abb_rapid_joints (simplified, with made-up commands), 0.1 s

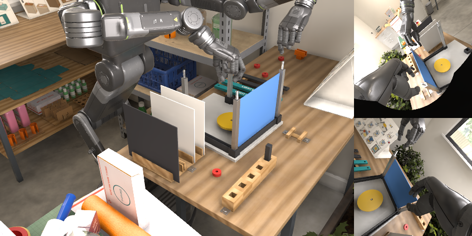R joints 107 33 -104 104 69 -51 51, 519 -41 1072, 9 3 -100, 85 52 10, 23, tips 15 28 125, 23 65 125, 7 66 125, -10 40 66, -21 39 59. L joints 83 13 -22 37 66 -110 -73, 598 176 1113, -1 -1 -100, 3 100 -1, 18, tips 15 -24 124, 15 -70 126, 6 -44 75, -10 -41 66, -21 -40 59. Torso joints 339. Base. Camera 1095 -928 1629, -56 61 -56, 76 65 -5
T_ROB_R: MoveAbsJ [107.0,33.1,-104.0,104.2,69.0,-51.4,50.9], v10, fine, tool0;
T_ROB_R: g_MoveTo 22.6;
T_ROB_R: Set_thumb [14.7,27.8,124.7];
T_ROB_R: Set_index [23.4,65.0,125.3];
T_ROB_R: Set_middle [6.8,65.8,124.9];
T_ROB_R: Set_ring [-9.5,40.5,65.6];
T_ROB_R: Set_little [-21.4,38.7,59.2];
T_ROB_L: MoveAbsJ [82.6,12.6,-21.8,37.0,66.5,-109.7,-72.6], v10, fine, tool0;
T_ROB_L: g_MoveTo 18.1;
T_ROB_L: Set_thumb [15.1,-23.7,124.1];
T_ROB_L: Set_index [15.4,-69.8,125.5];
T_ROB_L: Set_middle [6.3,-43.8,74.5];
T_ROB_L: Set_ring [-10.1,-40.7,66.1];
T_ROB_L: Set_little [-21.3,-39.5,59.4];
Set_torso [339.5];
Set_base [0.0,0.0,0.0];

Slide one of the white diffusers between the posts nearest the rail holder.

T_ROB_R: MoveAbsJ [107.6,40.1,-104.8,107.3,77.7,-45.4,34.0], v300, fine, tool0;
T_ROB_R: g_MoveTo 22.9;
T_ROB_R: Set_thumb [14.9,27.8,124.3];
T_ROB_R: Set_index [23.4,65.1,126.0];
T_ROB_R: Set_middle [6.7,65.9,124.9];
T_ROB_R: Set_ring [-9.5,40.6,65.7];
T_ROB_R: Set_little [-21.2,38.8,59.1];
T_ROB_L: g_MoveTo 18.0;
T_ROB_L: Set_thumb [15.2,-23.6,124.1];
T_ROB_L: Set_index [15.3,-69.9,125.5];
T_ROB_L: Set_middle [6.1,-43.0,73.9];
T_ROB_L: Set_ring [-10.2,-40.8,65.9];
T_ROB_L: Set_little [-21.0,-39.6,59.4];
